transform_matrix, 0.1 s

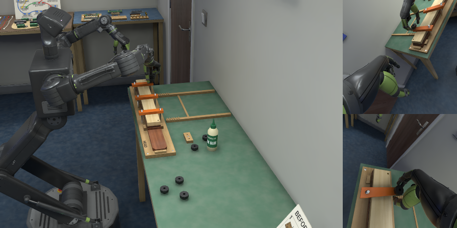R 493 156 105, 0 0 -100, 51 86 0, 38, tips 14 20 124, 23 73 125, 6 74 125, -10 40 61, -21 39 56. L 372 438 151, 1 0 -100, -84 55 0, 49, tips 15 -3 125, 15 -90 126, 6 -44 74, -10 -40 66, -21 -39 60. Base. Camera 235 -1685 916, 17 86 -48, 98 -20 0
right matrix: -0.862 0.507 0.002 0.493 0.507 0.862 -0.004 0.156 -0.004 -0.002 -1.000 0.105; gripper: 0.038; thumb: 0.014 0.020 0.124; index: 0.023 0.073 0.125; middle: 0.006 0.074 0.125; ring: -0.010 0.040 0.061; little: -0.021 0.039 0.056
left matrix: -0.545 -0.838 0.006 0.372 -0.838 0.545 0.003 0.438 -0.005 -0.003 -1.000 0.151; gripper: 0.049; thumb: 0.015 -0.003 0.125; index: 0.015 -0.090 0.126; middle: 0.006 -0.044 0.074; ring: -0.010 -0.040 0.066; little: -0.021 -0.039 0.060
base: 0.000 0.000 0.000

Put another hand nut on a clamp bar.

right matrix: -0.862 0.506 0.004 0.493 0.506 0.862 -0.004 0.156 -0.005 -0.001 -1.000 0.119; gripper: 0.037; thumb: 0.015 0.021 0.125; index: 0.023 0.074 0.125; middle: 0.006 0.073 0.126; ring: -0.010 0.040 0.063; little: -0.021 0.039 0.058
left matrix: -0.545 -0.838 0.007 0.371 -0.838 0.545 0.003 0.438 -0.006 -0.004 -1.000 0.151; middle: 0.006 -0.043 0.073
